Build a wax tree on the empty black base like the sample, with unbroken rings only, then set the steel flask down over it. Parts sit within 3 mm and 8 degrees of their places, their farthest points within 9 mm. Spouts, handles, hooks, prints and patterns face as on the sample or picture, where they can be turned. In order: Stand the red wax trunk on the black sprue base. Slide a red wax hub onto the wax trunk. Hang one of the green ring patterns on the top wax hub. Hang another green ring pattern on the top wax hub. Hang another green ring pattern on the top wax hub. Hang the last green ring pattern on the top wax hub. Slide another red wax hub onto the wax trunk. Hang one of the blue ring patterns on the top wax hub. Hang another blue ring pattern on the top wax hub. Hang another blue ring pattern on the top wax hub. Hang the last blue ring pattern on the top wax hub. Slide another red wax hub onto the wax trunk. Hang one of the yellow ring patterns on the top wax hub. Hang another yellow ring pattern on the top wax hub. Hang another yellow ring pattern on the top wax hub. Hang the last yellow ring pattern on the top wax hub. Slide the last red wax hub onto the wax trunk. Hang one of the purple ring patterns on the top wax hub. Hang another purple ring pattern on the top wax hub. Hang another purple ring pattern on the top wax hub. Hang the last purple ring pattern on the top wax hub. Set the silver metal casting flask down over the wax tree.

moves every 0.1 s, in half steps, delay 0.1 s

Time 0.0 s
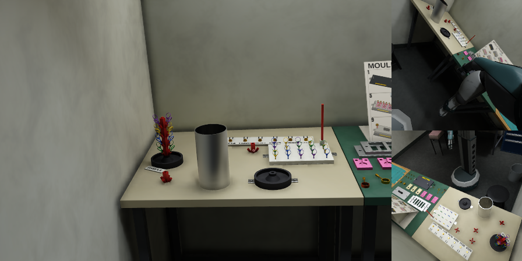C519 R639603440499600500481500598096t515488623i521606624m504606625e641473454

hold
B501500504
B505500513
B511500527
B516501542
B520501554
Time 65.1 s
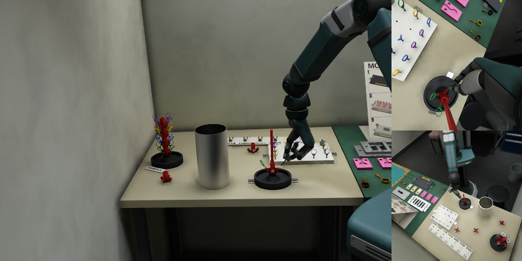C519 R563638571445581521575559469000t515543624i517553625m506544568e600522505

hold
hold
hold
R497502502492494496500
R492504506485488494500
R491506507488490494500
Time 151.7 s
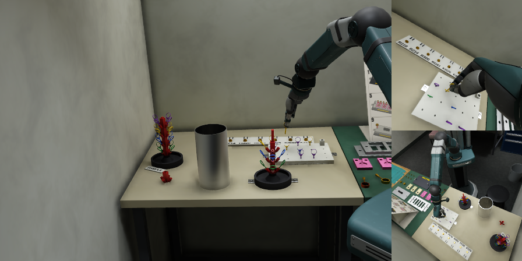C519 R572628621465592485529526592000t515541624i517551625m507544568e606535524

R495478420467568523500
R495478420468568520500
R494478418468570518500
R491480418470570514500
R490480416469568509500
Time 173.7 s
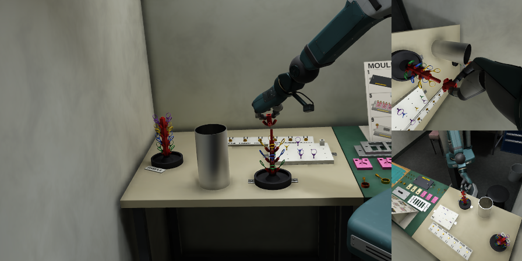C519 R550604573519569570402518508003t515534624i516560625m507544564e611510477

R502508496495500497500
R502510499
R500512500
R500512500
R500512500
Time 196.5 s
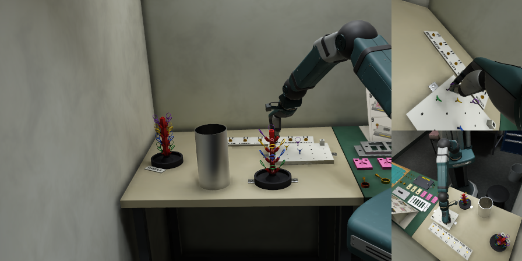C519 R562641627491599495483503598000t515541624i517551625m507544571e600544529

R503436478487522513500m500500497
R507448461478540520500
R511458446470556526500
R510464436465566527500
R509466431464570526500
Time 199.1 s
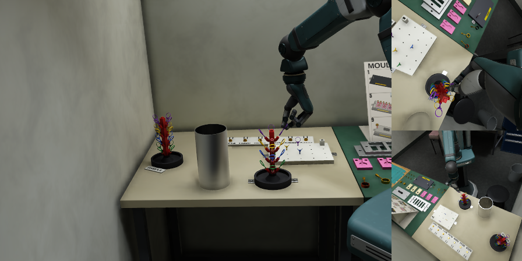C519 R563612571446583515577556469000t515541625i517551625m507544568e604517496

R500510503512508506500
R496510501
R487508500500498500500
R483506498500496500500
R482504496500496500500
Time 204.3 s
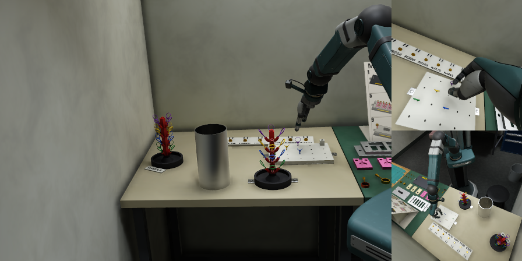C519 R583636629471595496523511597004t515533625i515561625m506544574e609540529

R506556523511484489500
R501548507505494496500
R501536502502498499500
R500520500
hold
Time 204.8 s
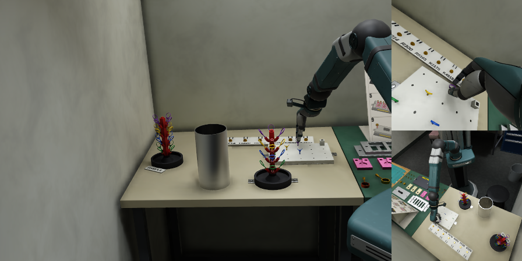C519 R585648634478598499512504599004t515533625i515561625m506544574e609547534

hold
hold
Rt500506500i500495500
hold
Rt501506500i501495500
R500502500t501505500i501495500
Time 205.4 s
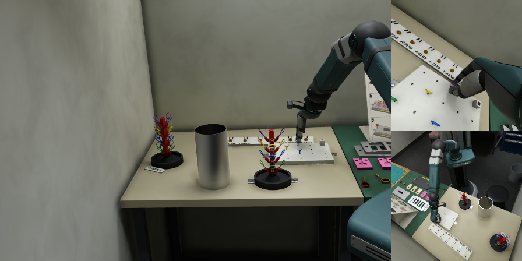C519 R585648634478598499512503599000t515538625i516557626m506544574e609547534

Rt500505500i501495500
R500500500t500502500
R500492500t500506498i500495498m500500499
R500480500t500506498i500495498m501500497
R500462500
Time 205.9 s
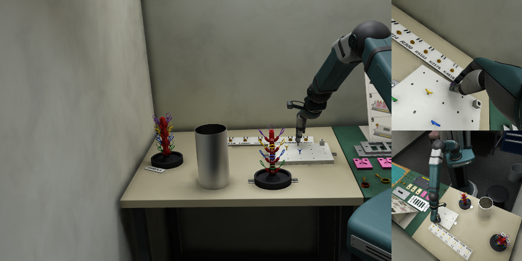C519 R585647634478598499512503599000t515542624i516552625m506544573e609546533

R500442500m500500497
R495432491499492496500m500500497
R485434478497480487500m500500497
R473442460491462476500
R462450446490446467500
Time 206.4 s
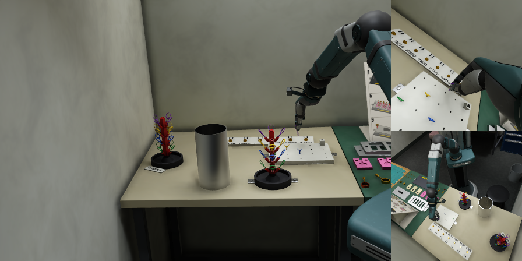C519 R583633631484599496503504600000t515543624i516553626m506544569e608538527

R455456433489434463500m500500499
R452460426487428462500
R452462423486426463500
R452464423487424464500
R452464420487422467500
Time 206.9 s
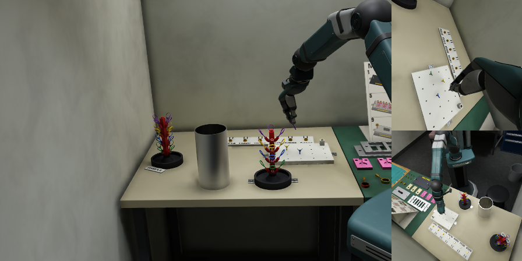C519 R573621611526596489445524580000t515543624i516553626m506544567e603530518

R452464420488420469500
R452462420488418471500
R452460420488416471500
R452460420487416474500
R454462419487414477500
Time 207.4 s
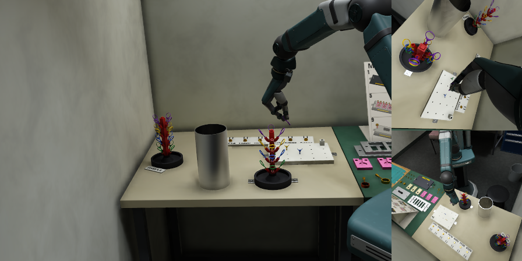C519 R564612594549587508416546529000t515543624i516553626m506544567e599524508

R456468418487414477500
R460472417485412478500
R464480416484412480500
R469488415484410482500
R474500419482414484500
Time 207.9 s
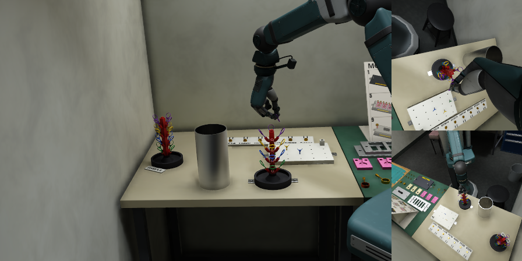C519 R553604572545580540435560453000t515543624i516553626m506544567e596520498

R479512425482418486500
R487526444483434488500
R493534472487458493500
R499534496492478496500
R502528509
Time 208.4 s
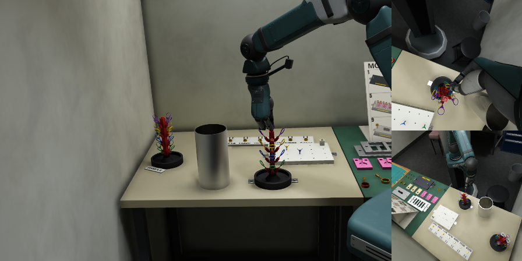C519 R549609560530582549471557423000t515543624i516553626m506544567e593520496

R502516509
R501506504500502500500
hold
hold
R502502503499500498500
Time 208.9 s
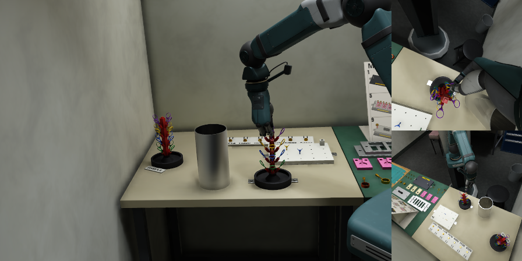C519 R549612562529582549472556422000t515543624i516553626m506544567e592521497

R502504506495500497500
R502508506
R501508507499502498500
R503508510
R505506516500504500500
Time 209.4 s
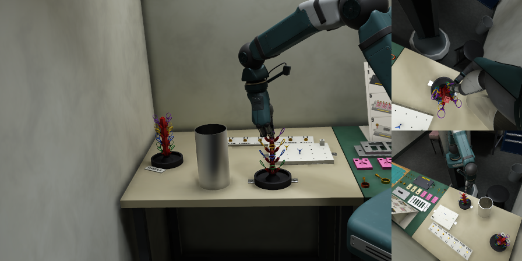C519 R550613563531583547473555421000t515543624i516553626m506544567e591523500

R504506518
R502506516500504500500i501496499
R503508513
R503510510
R502508506
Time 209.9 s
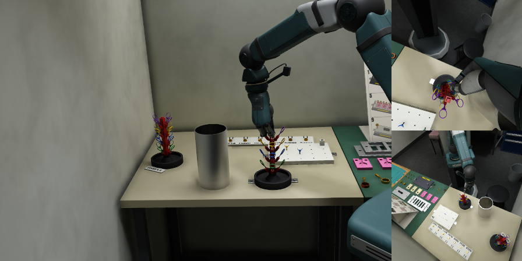C519 R551615567532583546471555422000t515543624i517553626m506544567e590524502

Ri500496499
hold
hold
Ri501495498
hold
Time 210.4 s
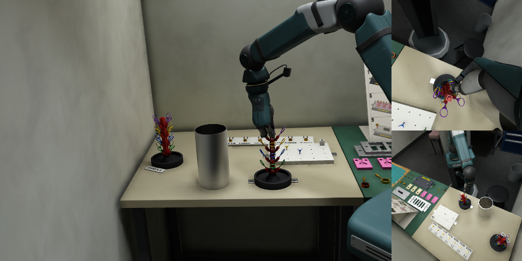C519 R551615567532583546471555422000t515544624i516552626m506544567e590524502

R501504502501498502500
R500502497502488503500
R500502490501480504500
R497502487500484503500
R497502487501492502500t501502499i501497499m500500502
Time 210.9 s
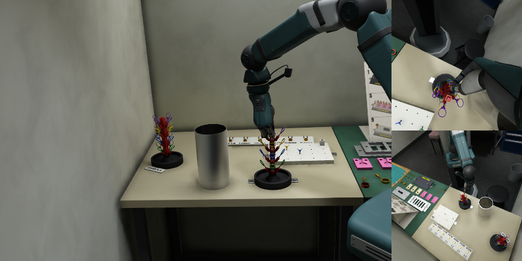C519 R550616566526583549477555420000t515543624i517553626m506544567e591523500

Rt501500500i500499500m500500504
Rt500493500i499506500m500500505
R500500500t500490500i499508500m500500504
Ri499507500m500500503
hold
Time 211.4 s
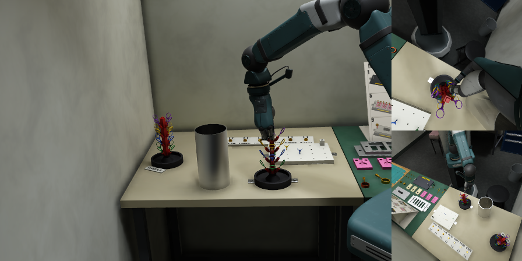C519 R550616564525583550478556420001t515535624i516559625m506544573e592522499

hold
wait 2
R500498500
R500494497500498500500
R499488493
R500484487500498500500
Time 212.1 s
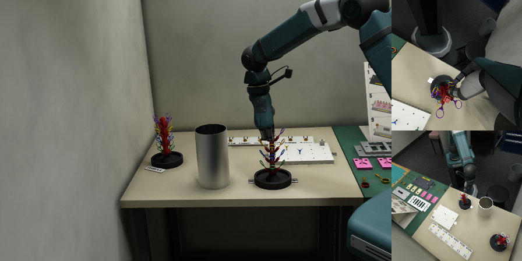C519 R550615564525583550478555420004t515533624i516560626m506544574e592522498

R499480486500498500500
R499480486500498500500
R498488491
hold
hold
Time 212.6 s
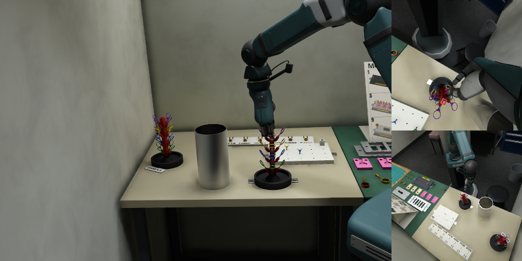C519 R550611561524583551479556419004t515533624i516560626m506544574e593520496

hold
R500492497503506500500
R499484496505516503500
R497480500512536506500
R498482507516556510500
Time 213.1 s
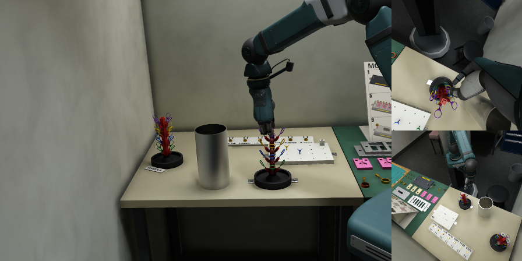C519 R549609561529581551468558425004t515533624i516560626m506544574e595519494

R498484514520574515500
R500486516519584521500t500505500i500494500
R499488518518590526500
R500490523517590528500t500505500i501493500
R503494523513592533500t500504500i501494499
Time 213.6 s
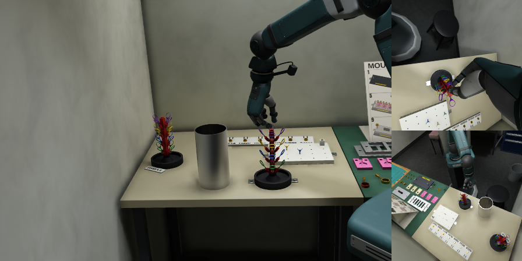C519 R550605565546582535419555478000t515537624i516555626m506544574e599516491

R503498523510592535500t500504500
R506500523510590538500t500504500
R507502525508588542500t500501499i500498499
R509502524506588546500t501504499i501495499m500500498
R510500523504584548500t500504499m500500497
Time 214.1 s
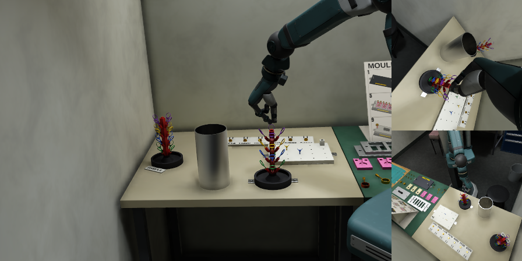C519 R551606570532595507417524551000t515540624i517552626m506544574e605514487

R509502521502576547500t500504499m500500497
R509506518502564544500i500495498m500500497
R508514514502544532500t500504499m500500497
R508520507500526520500
R502522503
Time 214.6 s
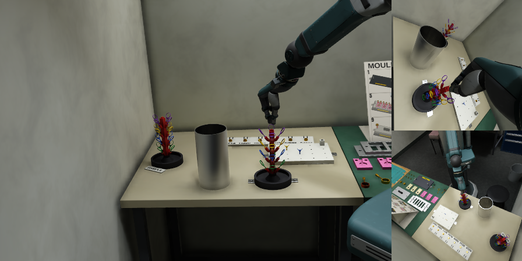C519 R552608573501600500448501585000t515540625i517551625m507544569e608512485

R501522502i501496499
R500514500500500500500
hold
hold
Rt500504498
hold
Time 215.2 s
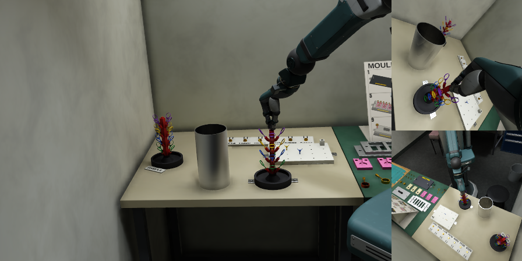C519 R552611573500600500449500586000t515540624i517551626m507544569e608513486

hold
R501502502t500503499
R501504502i500497499
R500506500
R500508500
R499506498t501504499i501496499
R500506497t501505499m500500499
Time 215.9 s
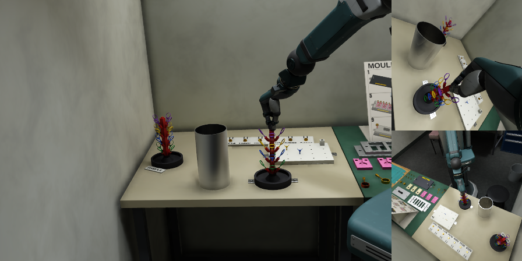C519 R552612574500600500449500586000t515539624i517551625m507544569e607513486

hold
R500504497
Ri500495498
hold
R499502498i500498499
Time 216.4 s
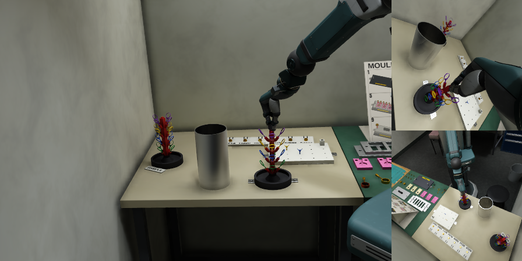C519 R551612573500600500449500586000t515539625i517549625m507544568e608513486

R499498498t501508498i501495498
R502490499
R500482500
R500474500t500505499i499502501m500500502
R500472500m500500504
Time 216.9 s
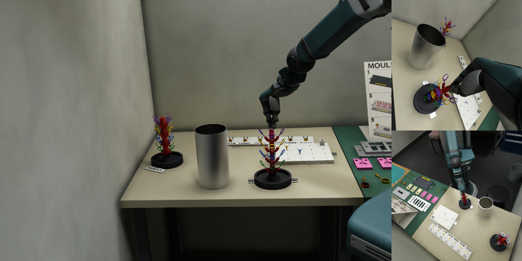C519 R551608573500600500449500586000t515538625i517550625m507544569e608512484

R500480500m500500505
Rt501506498i501497499
Rt501507498m500500501
Rt501506499m500500498
Rt501504499i500499500m500500499
Rt501503499m500500501
Ri499500500
Rt500505498i500497499m500500501
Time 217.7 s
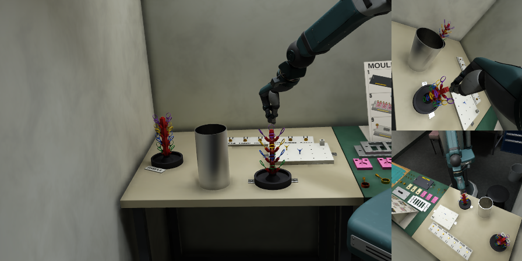C519 R551606573500600500449500586000t515540625i517552626m507543573e609512483

Rt501506498i501496499m500500499
Rm500500497
R497500500t501504499i501497499
R486498501500496500500t500489502i499512502m500500499
R465496504500494500500t500463502i498539502m500500503
R435488508500488500500t500450498i498553498m500500504
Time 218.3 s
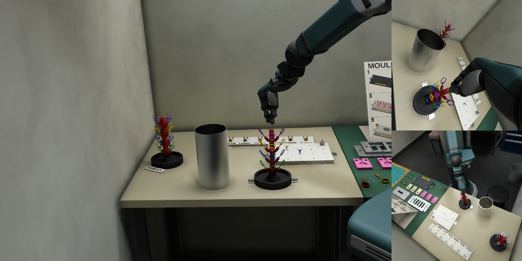C519 R548606573500600500447500585010t515528627i516563628m507543571e608512484

R409482511500484500500t500459496i499543495
R385476512500482500500
R372474512500482500500
R371474510501482502500t501498499
R381480510501486502500t501500500
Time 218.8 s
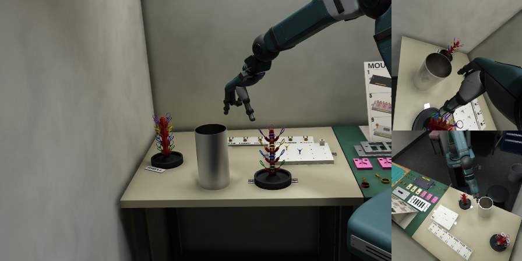C519 R517600577501600500434500575070t515488623i515602625m507544574e596518494

R405492506501490502500i500504499
R433506505501492502500
R463520501
R484526500
R496520498
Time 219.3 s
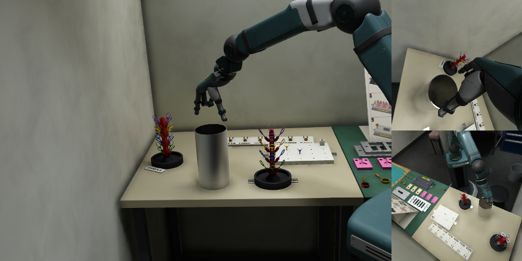C519 R505602578500600500430500572071t515488623i515605624m507544574e587524499

hold
R502500499500500500500
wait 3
Ri500501500
Rt500496499i501505498m499501506
Rt499488494i503513493m498515526
Rt498482489i505521487m497550540
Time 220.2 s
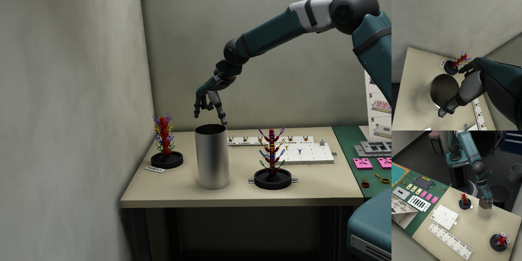C519 R505603578500600500430500572080t515482621i516609622m506546584e587524499

Rt503481486i505521485m498571529
Rt503487489i503515488m500566507
Rt501494493i501506493
Rt498498497m501519493
hold
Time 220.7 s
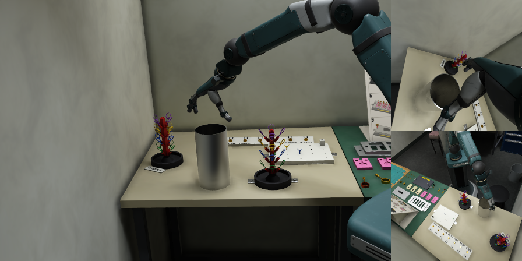C519 R505603578500600500430500572096t517464607i521630607m504624611e587524499

R500502500t499504505i500491508m500495506
R500510500t500512510i500488511m500489510
R500522500i500488510m500488510
R500532500t500510506i500492505m500494504
R500538500t500505503i500494502m500498500
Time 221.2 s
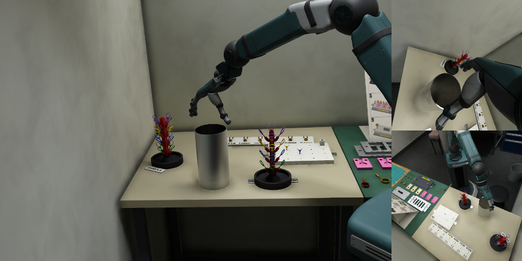C519 R505606578500600500430500572096t515474615i521618617m504618619e586525500

R500540500t500511505i500486505m500493501
R500540500t500497498i501500500m500498501
R500534500t500497498
R500526500t500499500i500504499
R500516500t500515505i499490503m500495501
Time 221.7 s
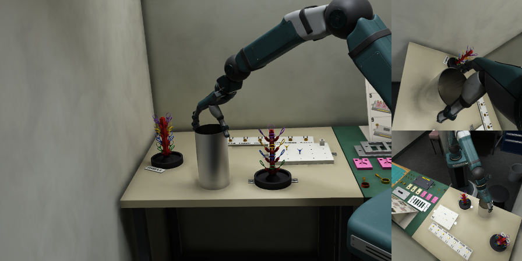C519 R505616578500600500430500572096t515478617i521614619m504615620e584527502

Rt500499500i500501500m500501500
Rt500501500i500501500m499500500
Rt500497500i500502501m500498503
Rt500501501i500497502
Rt500503502i500494503m500496503
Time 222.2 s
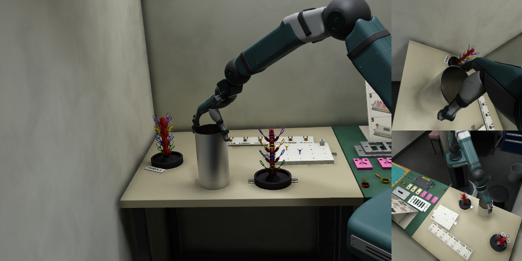C519 R505617578500600500430500572096t515482620i521611622m504612623e584527502

Rt500505502i500493503m500494502
Rt500504502i500499500m500494502
R502500499m500495501
Rt500498499m500496501
Ri500501500m500495500
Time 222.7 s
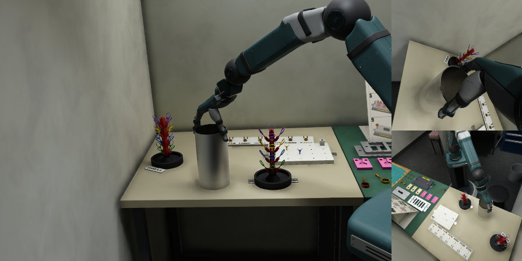C519 R505617578500600500430500572096t515485622i521609622m504604625e584527502

Ri500501500m500495500
Rt500501500m499500500
Rt500520505i500487504m500494501
Rt501539504i499475505m500487501
Rt502550500i499467504m500481500
